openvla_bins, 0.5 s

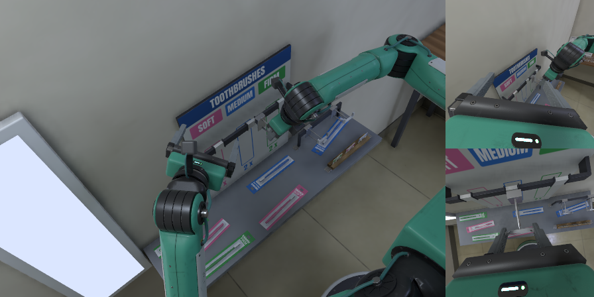R 164 -53 1040, -14 29 95, 77 -57 29, 56. L -30 -21 767, 21 -62 76, 95 30 -2, 110. Base. Camera 1217, -13 -59 -80

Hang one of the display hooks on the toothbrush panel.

109 123 152 124 131 128 117 128 128 128 128 128 128 255 128 128 128
